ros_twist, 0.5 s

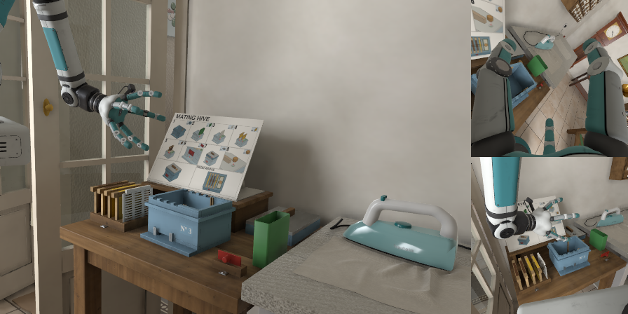R 499 65 1149, 54 -78 -30, -84 -53 -13, 158, tips 0 -90 147, 85 -28 147, 53 73 147, -53 73 147, -85 -28 147. Base. Camera 12 -943 1227, 63 76 -15, 77 -63 5

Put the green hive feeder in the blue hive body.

twist: {linear: {x: -0.002, y: 0.004, z: 0.000}, angular: {x: -0.01, y: 0.00, z: 0.00}}
gripper: {position: 0.158}
thumb: {thumb_x: 0.000, thumb_y: 0.000, thumb_z: 0.000}
index: {index_x: 0.000, index_y: 0.000, index_z: 0.000}
middle: {middle_x: 0.000, middle_y: 0.000, middle_z: 0.000}
ring: {ring_x: 0.000, ring_y: 0.000, ring_z: 0.000}
little: {little_x: 0.000, little_y: 0.000, little_z: 0.000}
cmd_vel: {linear: {x: 0.007, y: -0.045}, angular: {z: 0.000}}
